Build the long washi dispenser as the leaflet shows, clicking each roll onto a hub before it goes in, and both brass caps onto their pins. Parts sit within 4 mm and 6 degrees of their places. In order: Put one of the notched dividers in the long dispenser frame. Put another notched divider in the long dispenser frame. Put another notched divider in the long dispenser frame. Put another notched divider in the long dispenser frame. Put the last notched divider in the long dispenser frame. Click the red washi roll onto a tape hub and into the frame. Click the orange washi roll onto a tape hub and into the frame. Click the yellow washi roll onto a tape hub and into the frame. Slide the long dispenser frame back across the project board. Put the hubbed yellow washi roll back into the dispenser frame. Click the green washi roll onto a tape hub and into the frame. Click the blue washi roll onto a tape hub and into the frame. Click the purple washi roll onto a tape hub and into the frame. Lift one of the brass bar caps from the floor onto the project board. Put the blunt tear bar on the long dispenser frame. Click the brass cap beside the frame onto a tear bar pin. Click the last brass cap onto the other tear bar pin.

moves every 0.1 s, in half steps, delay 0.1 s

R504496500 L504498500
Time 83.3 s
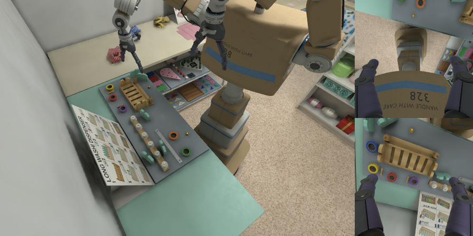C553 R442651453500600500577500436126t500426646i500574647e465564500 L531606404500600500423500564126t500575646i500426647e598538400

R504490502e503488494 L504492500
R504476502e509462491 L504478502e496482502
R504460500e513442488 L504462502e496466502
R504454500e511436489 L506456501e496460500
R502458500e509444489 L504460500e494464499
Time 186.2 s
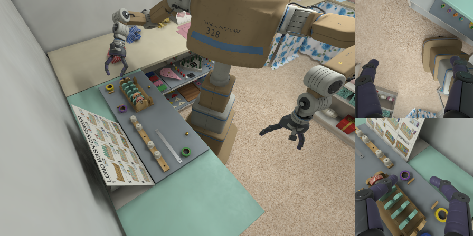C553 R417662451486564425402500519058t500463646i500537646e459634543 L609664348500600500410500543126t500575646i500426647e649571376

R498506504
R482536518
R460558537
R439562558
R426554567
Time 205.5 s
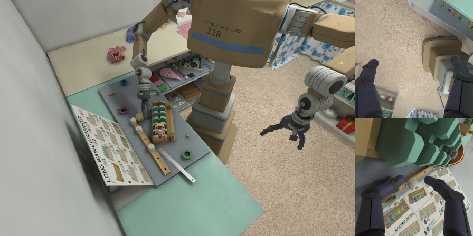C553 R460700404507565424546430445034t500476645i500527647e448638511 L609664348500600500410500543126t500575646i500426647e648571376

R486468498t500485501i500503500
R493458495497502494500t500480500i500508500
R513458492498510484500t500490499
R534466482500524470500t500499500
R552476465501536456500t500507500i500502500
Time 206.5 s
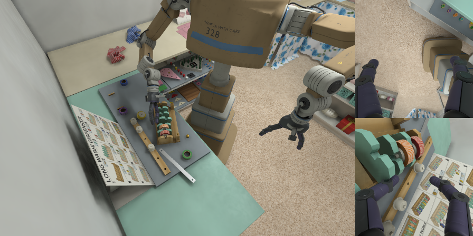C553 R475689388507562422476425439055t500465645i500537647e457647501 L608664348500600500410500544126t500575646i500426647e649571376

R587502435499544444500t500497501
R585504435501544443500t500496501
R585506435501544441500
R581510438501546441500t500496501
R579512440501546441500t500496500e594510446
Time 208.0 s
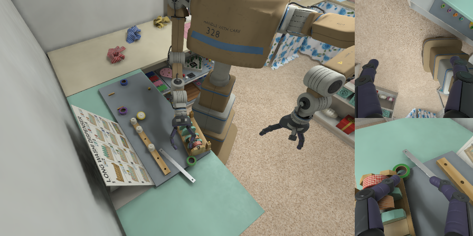C553 R509695357509556418400503491053t500467645i500537647e501656473 L608664348500600500410500543126t500575646i500426647e649571376

Rt500488501
Rt500487501
R517518504501502510500t500486502
R523520505e507498495
R531526504501500512500t500486501e505498493
R535536504502500514500t500483501e507498493
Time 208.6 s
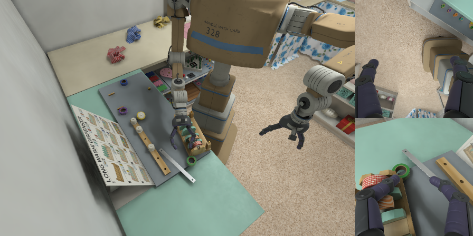C553 R510695357508557418400502492053t500467646i500537647e501656473 L608664348500600500410500544126t500575646i500426647e649571376

R535548504t500481501e513496490
R527560505t500479501e511494491
R504498500500500500500t500481501i500497500e500500498
R504496500t500480501
Ri500498500
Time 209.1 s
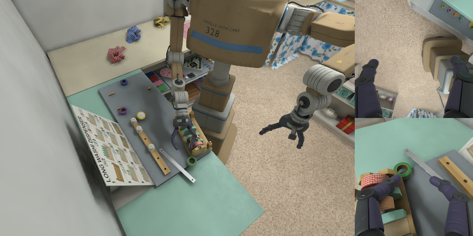C553 R510696358510558419400505492056t500464646i500536647e499655472 L608664348500600500410500544126t500575646i500426647e649572376

Rt500491500
Rt500494500
Rt500495500
Rt500497500
Rt500499500
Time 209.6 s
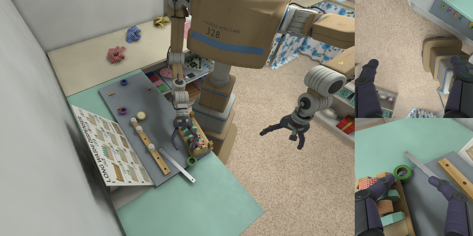C553 R511695356508556418400504493061t500457647i500535647e500656472 L609664348500600500410500543126t500575646i500426647e649571376

Rt500499500
Rt500501500
hold
Rt500501500
hold
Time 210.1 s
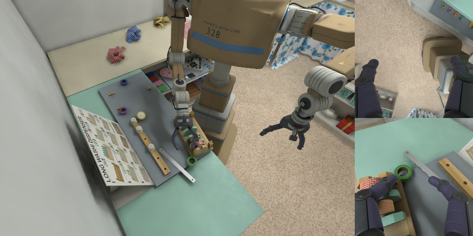C553 R511695356508556418400504493056t500462647i500535647e500656472 L609664348500600500410500543126t500575646i500426647e649571376

Rt500501500
hold
hold
hold
R501486506t500496500i500502500
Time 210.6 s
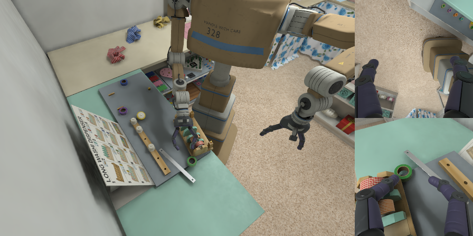C553 R512695356508556418400503493053t500465646i500535647e500656473 L609664348500600500410500543126t500575646i500426647e649571376

R501468506t500493500i500504500
R498452504
R498452502t500499500e491496495
R498468502e467492490
R498486502e444486485
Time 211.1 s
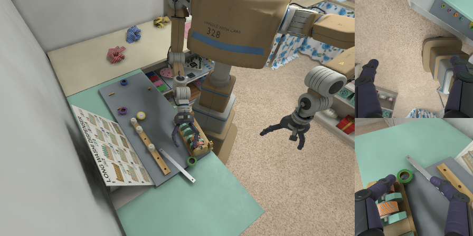C553 R512687357507557418400502493062t500459646i500538647e500656473 L609664348500600500410500543126t500575646i500426647e649571376

Re435480482
Re437474477
Re441468475
Re444464473
Re448460470
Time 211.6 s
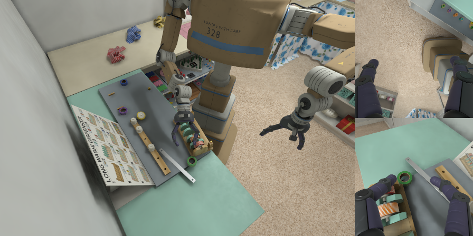C553 R512686357507556418400502493061t500460646i500538647e484651469 L609664348500600500410500543126t500575646i500426647e649571376

R498492504500498502500t500492500i500509500e458462471
R499476506503494506500t500488500i500513500e469470478
R501466508504488516500e480476482
R500470516508476531500e482474482
R499478524512466545500e479468478
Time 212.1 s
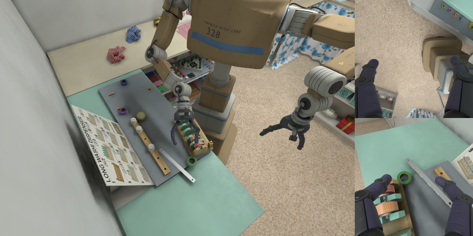C553 R512683357507558419401496489082t500450647i500549647e473643464 L609664348500600500410500543126t500575646i500426647e649571376

R495486529514460553500e481466476
R496490533515454557500e485464474
R498492536515450557500e489462473
R497494539516450552500e493462473
R497494541518448550500e496462470
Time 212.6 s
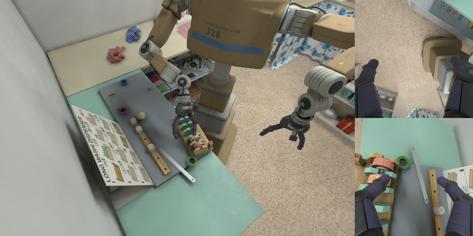C553 R511680365505570428424457452086t500448646i500551647e468634459 L609664348500600500410500543126t500575646i500426647e649571376

R497494541518446548500e500462470
R497496541518444546500e502462469
R497496543518442546500e502454468
R499498544519440544500e502450468
R499498544519440542500e505452471
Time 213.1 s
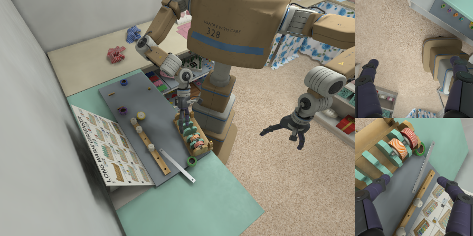C553 R510679375504581442479444420086t500448646i500551647e466624452 L609664348500600500410500543126t500575646i500426647e649571376

R499498544519438538500e503444471
R499498542520438536500e500432470
R497498543520436534500e503424471
R497498545520436532500e503422475
R497500545520434530500e511436478
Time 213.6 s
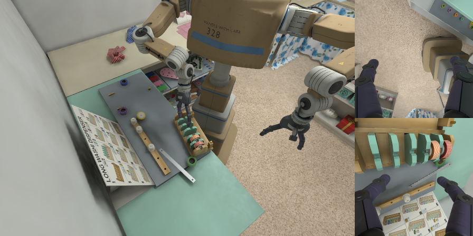C553 R510680388502591459550464421086t500448646i500551647e465604445 L609664348500600500410500543126t500575646i500426647e649571376

R497500545521432528500e514444482
R497500543521432524500e514454486
R497502541521432522500e511466491
R499504540523432519500
R497504539522430517500
